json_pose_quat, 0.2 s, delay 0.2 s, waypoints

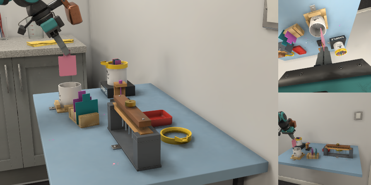R 549 187 1037, 48 7 -87, -15 99 0, 1. Camera 580 -1063 1238, 17 95 -28, 98 -18 -1
{"arm": {"position": [0.549, 0.187, 1.037], "rotation": [0.252, -0.073, 0.965, 0.019], "gripper": 0.001}}

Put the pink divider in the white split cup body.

{"arm": {"position": [0.555, 0.161, 1.027], "rotation": [0.252, -0.073, 0.965, 0.020], "gripper": 0.000}}
